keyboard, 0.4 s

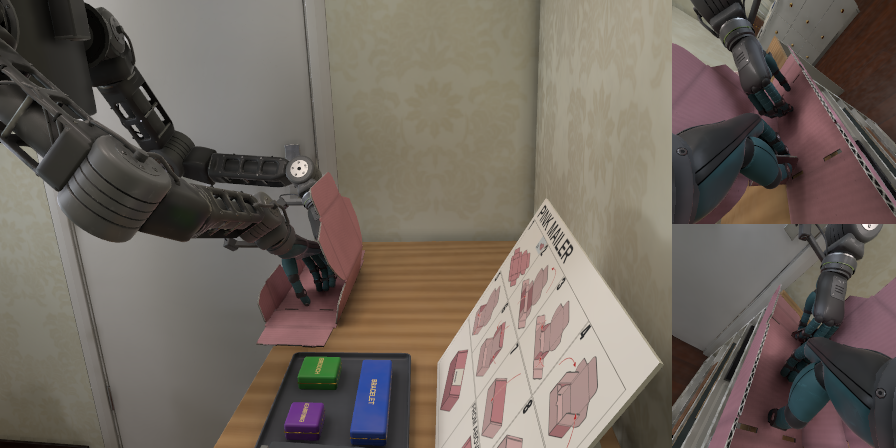R -79 445 1024, 27 96 -11, 43 -2 90, 51, tips 15 14 124, 21 80 125, 4 79 125, -13 81 121. L -22 431 1162, 42 91 2, -3 0 100, 0, tips 16 -44 122, 22 -56 125, 4 -56 123, -13 -56 121. Base. Camera 1283, -2 28 96, 100 7 0

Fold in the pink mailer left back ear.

R> x16 index 1 0 1 L> a2 f4 s1 q1 index 0 1 -1
